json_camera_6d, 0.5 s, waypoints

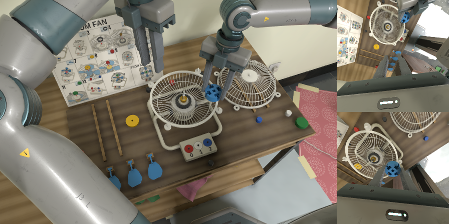R 144 -66 772, -8 66 74, 85 43 -30, 52. L -40 -121 604, 8 63 77, 76 46 -45, 34. Base. Camera 849, -2 -51 -86
{"right": {"position": [0.144, -0.066, 0.772], "rotation": [0.515, -0.612, 0.600, 0.854, 0.428, -0.296], "gripper": 0.052}, "left": {"position": [-0.040, -0.121, 0.604], "rotation": [0.643, -0.624, 0.445, 0.762, 0.464, -0.452], "gripper": 0.034}, "base": [0.000, 0.000, 0.000]}

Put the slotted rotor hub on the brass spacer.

{"right": {"position": [0.052, -0.084, 0.812], "rotation": [0.572, -0.583, 0.577, 0.815, 0.486, -0.317], "gripper": 0.043}, "left": {"position": [-0.167, -0.031, 0.553], "rotation": [0.953, -0.270, 0.134, 0.286, 0.673, -0.682], "gripper": 0.034}, "base": [0.000, 0.000, 0.000]}
